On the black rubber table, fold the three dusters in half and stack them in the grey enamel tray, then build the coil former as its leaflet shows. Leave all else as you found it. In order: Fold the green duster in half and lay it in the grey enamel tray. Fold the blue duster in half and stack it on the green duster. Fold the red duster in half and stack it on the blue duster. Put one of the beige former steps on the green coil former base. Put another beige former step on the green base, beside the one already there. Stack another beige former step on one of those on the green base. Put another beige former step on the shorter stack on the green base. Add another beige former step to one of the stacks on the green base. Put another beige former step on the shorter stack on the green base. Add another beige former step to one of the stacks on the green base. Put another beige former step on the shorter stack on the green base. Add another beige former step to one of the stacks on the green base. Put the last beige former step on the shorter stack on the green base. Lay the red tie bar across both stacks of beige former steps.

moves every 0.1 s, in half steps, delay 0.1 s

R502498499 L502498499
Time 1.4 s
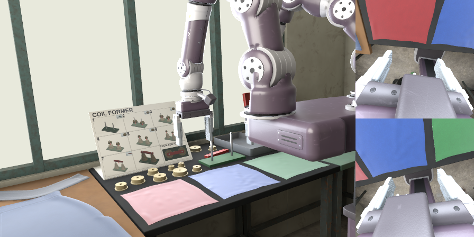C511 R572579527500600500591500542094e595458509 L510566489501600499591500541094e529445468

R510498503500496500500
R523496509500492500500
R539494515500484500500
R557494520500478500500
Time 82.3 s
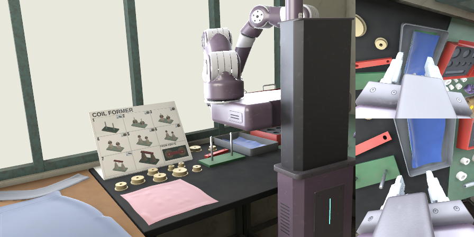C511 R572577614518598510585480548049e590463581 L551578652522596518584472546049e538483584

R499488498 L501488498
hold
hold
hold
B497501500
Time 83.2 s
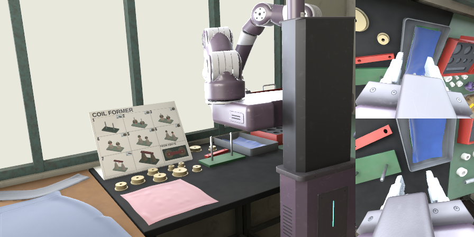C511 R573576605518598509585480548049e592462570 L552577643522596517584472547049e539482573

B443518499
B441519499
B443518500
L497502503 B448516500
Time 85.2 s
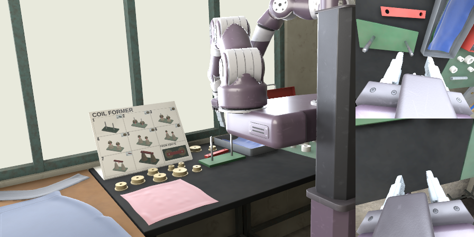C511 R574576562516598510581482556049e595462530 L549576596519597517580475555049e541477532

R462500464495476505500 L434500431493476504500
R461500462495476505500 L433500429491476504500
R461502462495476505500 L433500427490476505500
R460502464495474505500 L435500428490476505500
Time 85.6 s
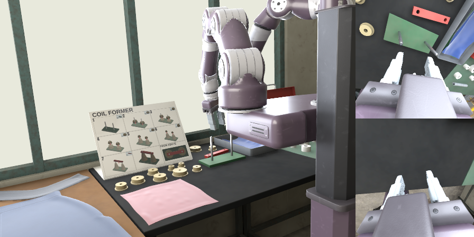C511 R566576554512599509570486570049e591462527 L536577582514598515570480569049e535469526

R460502466495474505500 L437500428490474505500
R460502466495476505500 L437500428490474505500
R460502464495476505500 L437498428490476505500
R460504464495476505500 L440498427490476505500
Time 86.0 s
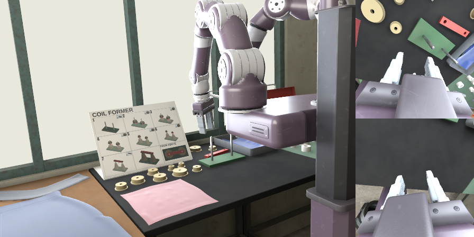C511 R557577547508599507557490582049e587463524 L523577567509599511557486581049e529464520

R460504466494476507500 L439500429492476506500
R460504466494476507500 L441500429490476505500
R460504466495476505500 L441500429491476504500
R457504467495476505500 L443500430490474505500
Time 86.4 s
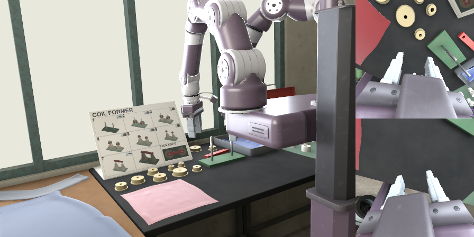C511 R548578540504600504542495591049e583464521 L510577553505600506542492590049e522461514

R455504467495476505500 L444500428490474505500
R457506467495476505500 L444500428490476505500
R457506467495474505500 L444500428493474504500
R453508468495472503500 L444502426495472505500
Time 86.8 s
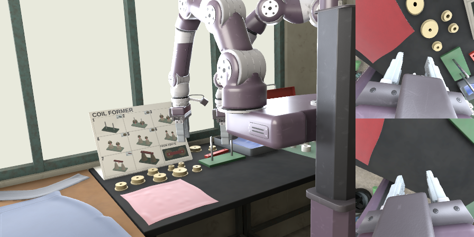C511 R539579533501600501525499597049e579467518 L499577538501600501525498597049e516459508

R449510467498470501500 L443504423497470503500
R446512464499470502500 L440510418498468501500
R442514463499470502500 L437516413498468501500
R440518462499468502500 L436522411498468501500
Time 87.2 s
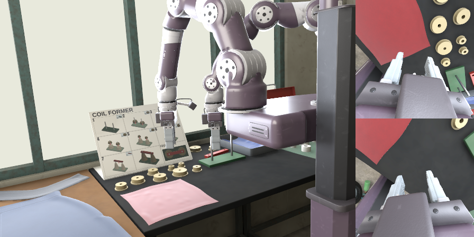C511 R527582526501600500503500600049e572473515 L486579522501600500503500600049e507458500

R438522462499468502500 L438526410499470502500
R440526462499468502500 L442530413499470502500
R441528465499470502500 L445532416498468501500
R447532468499470502500 L449536423498468501500
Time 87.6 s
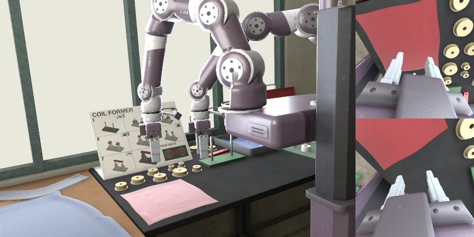C511 R514588518501600500480500598049e563482511 L474586504501600501481500598049e496463491

R452534470499468502500 L455540431498468501500
R463538477499468502500 L462544443499468502500
R472540482499470502500 L471546456499468502500
R482544489499474502500 L483550472499472502500
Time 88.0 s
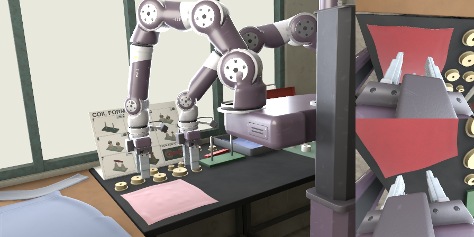C511 R504597513501600500457501590049e558493508 L465596491501600501457500590049e486471484

R491548495501480502500 L492554485499480502500
R498560499501488502500 L498564493499488502500
R502568501 L499572498
R504560499 L501564498
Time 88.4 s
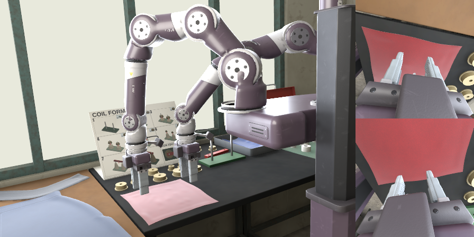C511 R504608513501600500450500586049e555504508 L465608490501600500450500587049e481483485

R502544499 L502546499499500502500
R502522499 L502522499
hold
hold
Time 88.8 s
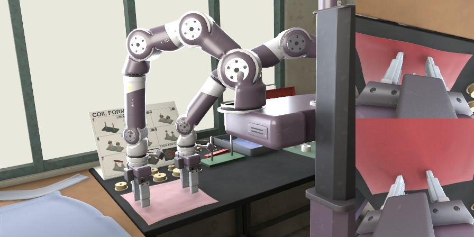C511 R504614513500600500450500587049e555510508 L465615490500600500450500587049e479489486

hold
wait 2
R504498501 L502498501
L504498501
R504498501
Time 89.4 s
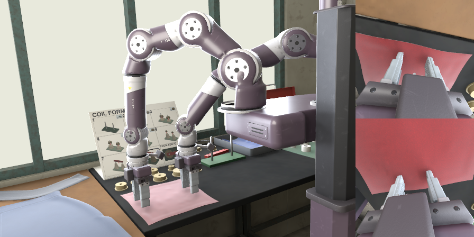C511 R504614513500600500450500587049e555509508 L465615490500600500450500587049e479489486

L502498501
hold
hold
R501500502 L502498499
R498502506 L505500497
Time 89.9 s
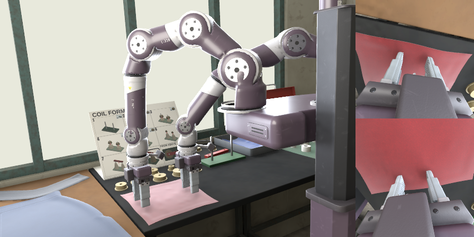C511 R504614513500600500450500587049e555510508 L465615490500600500450500587049e479489486

R498504508 L505502497
R499504504 L503504497
R502504501 L502504499
R502504499 L502502499
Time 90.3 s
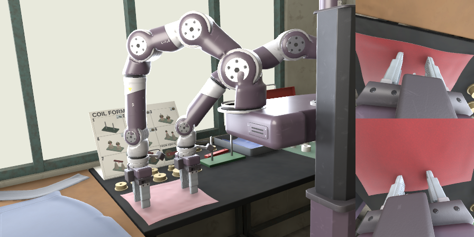C511 R503615514500600500450500587049e555511508 L465616490500600500450500587049e479490486

R502504499 L502502499
R502502499 L502502499
R502504499 L502502499
L502502501
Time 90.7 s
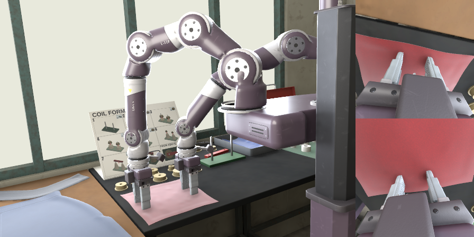C511 R503616514500600500450500587049e555512508 L465617490500600500450500587049e478491486

L502504501
L502504501
R502502499498500499493 L502504501500500500493
hold
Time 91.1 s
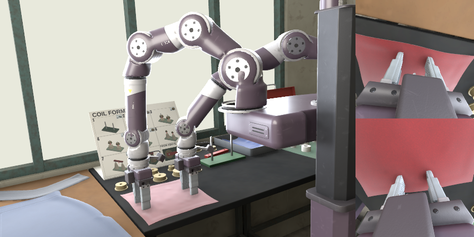C511 R503616514500600500450500587043e555512508 L465617490500600500450500587044e478491486

hold
R502504499 L502502501
R502504499500500500494 L502502501500500500493
hold
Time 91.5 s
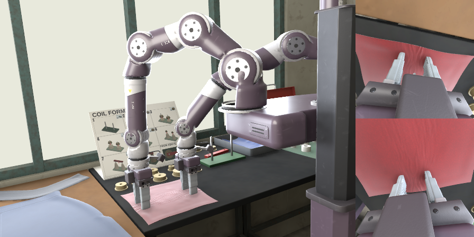C511 R503616514500600500450500587038e555512509 L465617490500600500450501587038e478491486

R504504499
hold
R504504499498500499494 L502502499500500500494
hold
